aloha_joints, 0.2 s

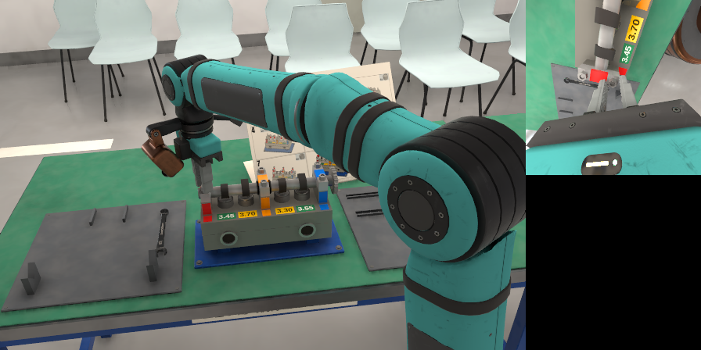R joints -36 3 96 0 80 -86, 569 374 961, 0 0 -100, -84 -54 0, 22. Camera -269 224 1500, 85 3 -53, 0 -100 -5
[-0.636, 0.057, 1.676, -0.004, 1.404, -1.506, 0.20]

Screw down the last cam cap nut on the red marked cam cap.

[-0.635, 0.057, 1.677, -0.003, 1.403, -2.083, 0.20]
